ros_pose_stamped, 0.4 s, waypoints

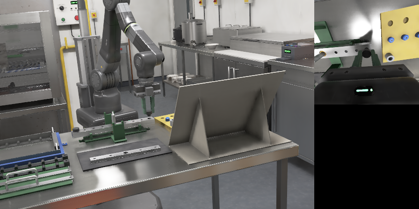R 483 26 84, 0 0 -100, 19 98 0, 26. Base. Camera 1858 -686 524, -85 47 -26, 50 86 -8
pose: {position: {x: 0.4835, y: 0.0264, z: 0.0839}, orientation: {x: -0.096, y: -0.995, z: 0.000, w: 0.001}}
gripper: {position: 0.0259}
base: {forward: 0.0000, left: 0.0000, turn_left: 0.000}

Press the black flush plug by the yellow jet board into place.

pose: {position: {x: 0.4836, y: 0.0258, z: 0.0943}, orientation: {x: -0.096, y: -0.995, z: 0.001, w: 0.001}}
gripper: {position: 0.0000}
base: {forward: 0.0000, left: -0.0001, turn_left: 0.000}
